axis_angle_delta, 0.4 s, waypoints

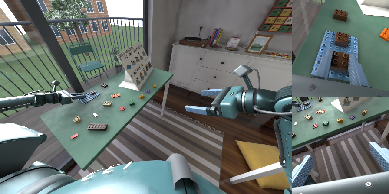R 425 -93 227, 45 69 -56, 85 -52 5, 110. L 477 596 43, 82 -27 -50, -32 -95 0, 30. Base. Camera 110 23 486, 72 21 -67, 28 -96 0

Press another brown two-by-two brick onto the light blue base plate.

right position: 0.0 0.0 0.0
left position: 0.2 -0.1 -0.6; rotation: 0.41 0.57 0.71 0.2; gripper: 0.0
base: 0.0 0.0 0.0
